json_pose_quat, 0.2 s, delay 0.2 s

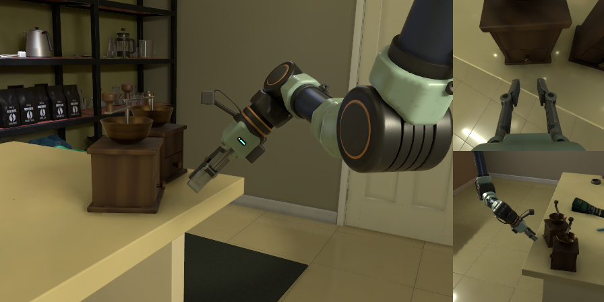R 261 442 47, -33 60 -73, 87 49 0, 34. Base. Camera -424 31 276, 87 45 -21, 47 -88 3
{"arm": {"position": [0.261, 0.442, 0.047], "rotation": [0.316, -0.469, -0.803, -0.187], "gripper": 0.034}, "base": [0.000, 0.000, 0.000]}

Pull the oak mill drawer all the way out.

{"arm": {"position": [0.245, 0.471, 0.036], "rotation": [0.314, -0.471, -0.804, -0.183]}}
